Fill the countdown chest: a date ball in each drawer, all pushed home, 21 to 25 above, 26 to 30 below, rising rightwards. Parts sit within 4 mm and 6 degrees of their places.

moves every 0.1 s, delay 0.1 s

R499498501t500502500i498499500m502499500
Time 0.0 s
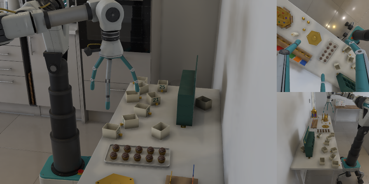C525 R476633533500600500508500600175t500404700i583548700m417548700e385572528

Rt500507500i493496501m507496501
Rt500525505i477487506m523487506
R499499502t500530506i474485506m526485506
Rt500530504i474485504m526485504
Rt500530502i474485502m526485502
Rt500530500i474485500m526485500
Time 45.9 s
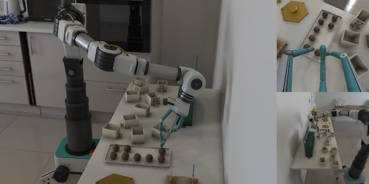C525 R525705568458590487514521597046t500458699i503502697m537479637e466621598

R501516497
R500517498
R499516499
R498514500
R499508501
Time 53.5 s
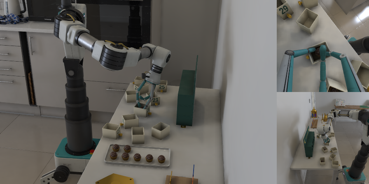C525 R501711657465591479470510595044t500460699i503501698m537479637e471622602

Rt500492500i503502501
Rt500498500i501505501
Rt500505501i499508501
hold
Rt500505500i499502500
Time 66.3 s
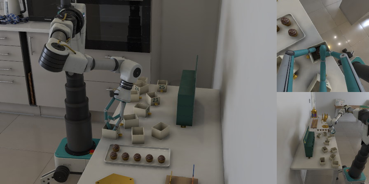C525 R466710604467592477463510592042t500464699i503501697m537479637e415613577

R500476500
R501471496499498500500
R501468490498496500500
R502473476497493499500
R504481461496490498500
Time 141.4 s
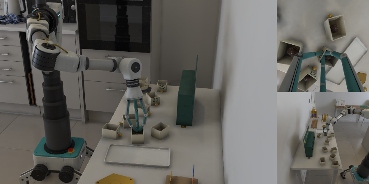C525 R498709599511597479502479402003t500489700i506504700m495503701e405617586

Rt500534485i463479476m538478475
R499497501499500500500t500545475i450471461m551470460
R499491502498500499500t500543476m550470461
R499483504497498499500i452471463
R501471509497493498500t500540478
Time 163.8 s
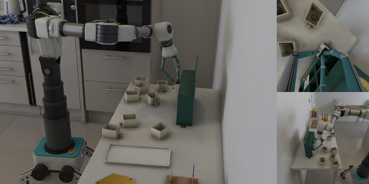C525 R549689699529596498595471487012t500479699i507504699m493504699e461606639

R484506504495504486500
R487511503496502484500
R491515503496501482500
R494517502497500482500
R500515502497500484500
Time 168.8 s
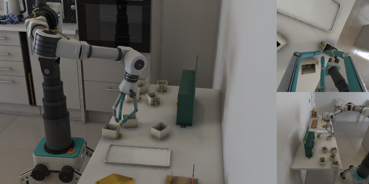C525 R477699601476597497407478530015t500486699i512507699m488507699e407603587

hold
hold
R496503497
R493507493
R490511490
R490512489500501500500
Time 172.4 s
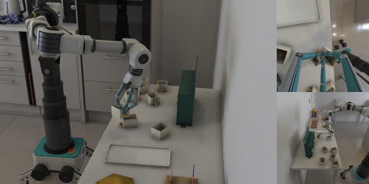C525 R483690612475596511440476577000t500495696i503504698m496503699e411600589

R527486552501551500500e512494506
R526488552501551500500e508493505
R525490551501552500500e506493504
R524492551502552499500e504496502
R524494551502552499500e503496502
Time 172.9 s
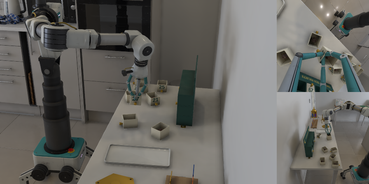C525 R495685635489596525507476597000t500495696i503504698m496503699e416597591

R524495552501552499500e506494504
R524498553501552499500
R525500554501552499500
R526503555501552498500
R526507557501551498500e531496520
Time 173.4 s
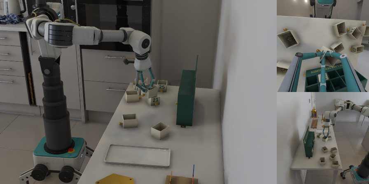C525 R507685656510596526570475567000t500495696i503504698m496503699e420595594

R528511559501550498500e540496528
R530515559501550498500e547498536
R534518557500548499500
R541520551499545499500
R543517540499536499500
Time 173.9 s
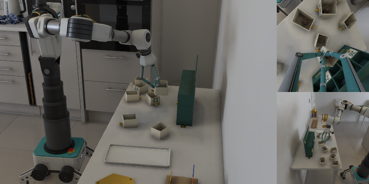C525 R521691679525596512596474505000t500495696i503504698m496503699e437593607

R540511524499523499500
R529504510499512499500
R517500502
hold
hold
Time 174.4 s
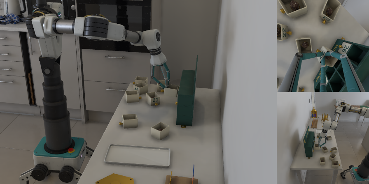C525 R534695686528596503594474480000t500495696i503504698m496503699e451596623

hold
R499498501
R499498501500500499500
R498499501498500496500
R497499502496501492500e498500497
R499501504496504489500
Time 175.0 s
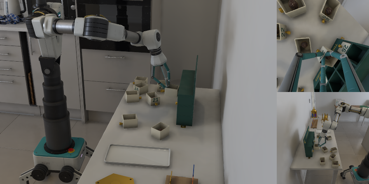C525 R535695686529596502594472480000t500495696i503504698m496503699e451597623

R502503506496506489500
R503503505498505492500
R503503504499504495500
R502504504499502497500
R501506506
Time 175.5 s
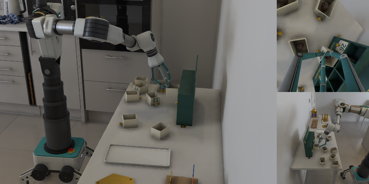C525 R536696687541591496588460476000t500495696i503504698m496503699e452598623

R502505505500500500500
R503501503500500502500
R506495498502498507500e503492506
R510491494503496511500i453470464
R515489491503492511500
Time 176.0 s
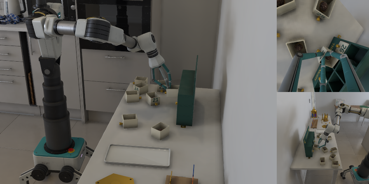C525 R538698688539592496589461476000t500495696i502504698m496503699e453599625

R516491489502489507500
R512494492
R506497495501495501500
R501498499
hold
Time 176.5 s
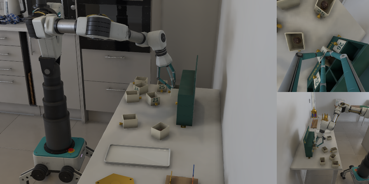C525 R542695684530595503594471485000t500495696i503504698m496503699e454597626

hold
hold
R510498499499500500500
R519498497
R519499497
R511499499
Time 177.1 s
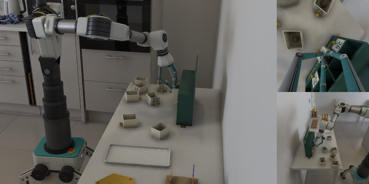C525 R545695684530595503595471485000t500495696i503504698m496503699e455597628

hold
hold
hold
hold
hold
Rt500486500i505500501m496501500
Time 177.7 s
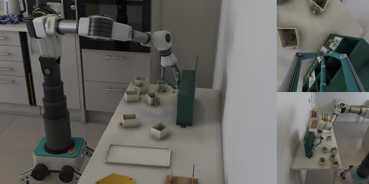C525 R548695683530595502595471485000t500495696i503504698m496503699e455598629

Rt500489498
Rt500490497
Rt500490501
Rt500495503
Rt500499503
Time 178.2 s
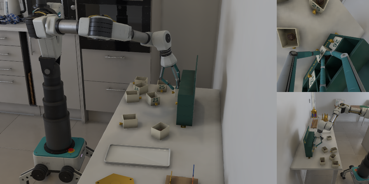C525 R548695683530595502594471485010t500481694i507504699m493504699e455598629

hold
Rt500502501
hold
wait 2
R500492501
R500486501e500494501
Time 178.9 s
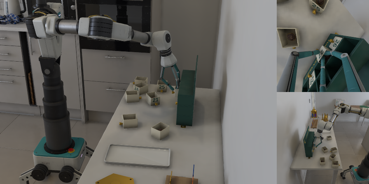C525 R548695683530595502594471485011t500481698i507504699m493504699e455598629

R499481501498501501500t500499500e501490504
R497481501497502501500t500498501e501488505
R491487502495502498500t500498501e498489500
R484494503494503494500t500498501
R480502503493502490500
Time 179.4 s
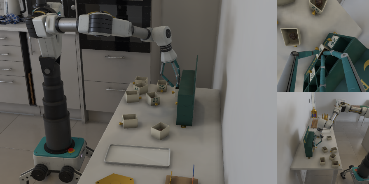C525 R548689683530595499594470485012t500479699i507504699m493504699e455594630

R481507503494502486500
R486512504495501483500
R491516503496500482500
R497517503497500482500
R503514501498500484500e498522493
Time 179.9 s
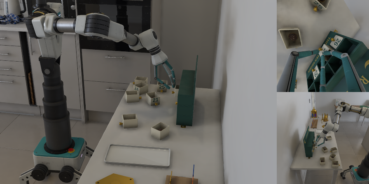C525 R543692683548587491586452485013t500478699i507504699m493504699e452595625

R511510500498500489500e500516498
R517504499e503508504
R520501498e504504506
R520499497e504503506
R514499498500500499500e503503504
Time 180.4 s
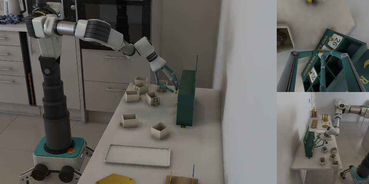C525 R548696682560579489578439487013t500478699i507504699m493504699e453601625

R506499499
R497499501
R492499502i501503501m500502501
R492499502m500502501
R494498502i500501500
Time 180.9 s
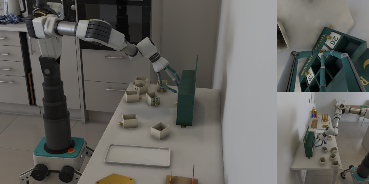C525 R551696682560579489578439487013t500478699i507504699m493504699e454602625

Ri500499500m500499500
hold
hold
R490498502501494502500t500504501i504502500m496503500
R482498503502487505500
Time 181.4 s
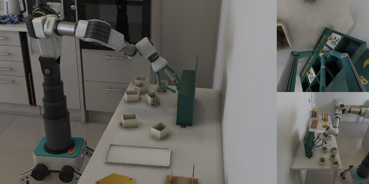C525 R550696682560579489578439487014t500478699i508504700m492504700e453602625

R475497502503476510500t500505500m496502500e478494471
R473496503503465514500t500505500
R475495503502459516500
R477494504501456516500t500502500
R480493506499455514500
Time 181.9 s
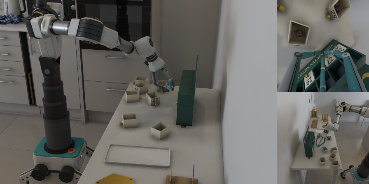C525 R539696684545588513586453520015t500486700i512507700m488507700e446597616

R481493508498455512500e501499501
R481493510497453511500e505512503
R479495510496450510500e510518508
R479494510495447508500e514514514
R478494512495445506500e517509520
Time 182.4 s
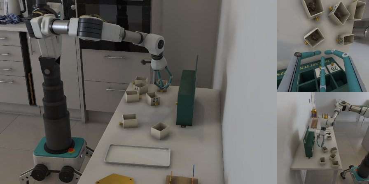C525 R529695687515594530561468572015t500486700i512507700m488507700e446595616

R479494512495445505500
R479494511496445503500
R478495511496445502500
R478496511497445501500e516505523
R478495512497445500500e514501522
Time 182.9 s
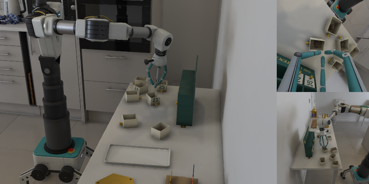C525 R519693691488596524492475597015t500486700i512507700m488507700e453598625

R478495513498446500500e512501520
R477494513499446499500e510501517
R476494512499446499500e508501514
R474495512499446500500e506499512
R472497513499446500500e506498512
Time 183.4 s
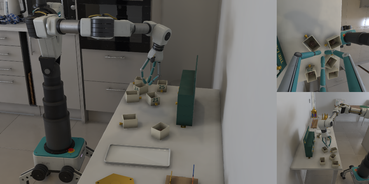C525 R509691695476597507426477563015t500486700i512507700m488507700e457598632

R472500514500446500500e505499510
R473507513500448500500e504502508
R476515512500454500500
R483521508500467500500
R490522505500480500500
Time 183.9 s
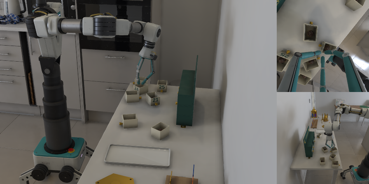C525 R498694698478597489402478497015t500486700i512507700m488507700e459598636

R495515502
hold
hold
hold
hold
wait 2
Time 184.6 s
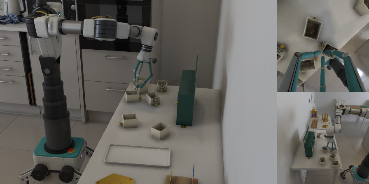C525 R497699698480597486404478486015t500486700i512507700m488507700e460601637

R500499501
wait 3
R498503496
R497508491
R496512487
R496513487
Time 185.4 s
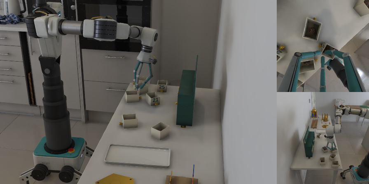C525 R497700697480597486404478486015t500486700i512507700m488507700e459602636

R496514491
R497514495
R498514498500500500500
R499513500e501507501
Re501504501
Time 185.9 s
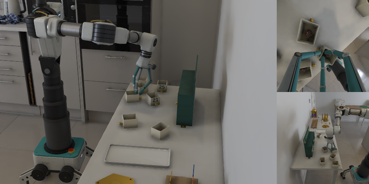C525 R496706693480597486404478486015t500486700i512507700m488507700e458606634

R499503501
R499501501
Ri502500500
Rm497500500
hold
Rt500506500i497498501m502497501
Rm502498501
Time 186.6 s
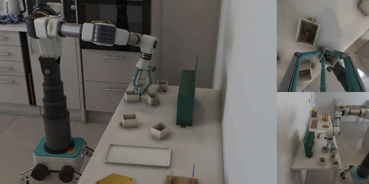C525 R496708693480597487404478486013t500486700i511507699m490507699e459606634

Rt500506500i496497501m502497501
Rt500500499i495497500m504497500
Ri494496499m504497500
Rt500510497i490493495m509494496
Rt500528489i473483484m527484484
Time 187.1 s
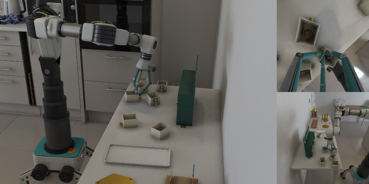C525 R496709693480597487404478486003t500490700i505504700m494504700e459606634

Rt500541479i455473467m545474468
R499494500501501499500t500543476i451469462m549470463
R498487500503502498500t500541477i452470463m548471464
R499479499504509496500
R500474498504520496500e487487479
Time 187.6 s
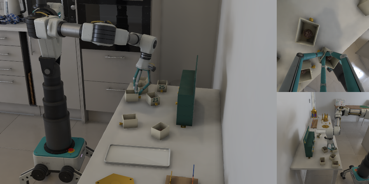C525 R496708693480597488403479486000t500496698i503505699m496504699e458606633

R502472498503533496500e487486480
R507472498501544498500e489487484
R510476497501551500500e491491487
R514479496501555501500e492491489
R516482496501556501500
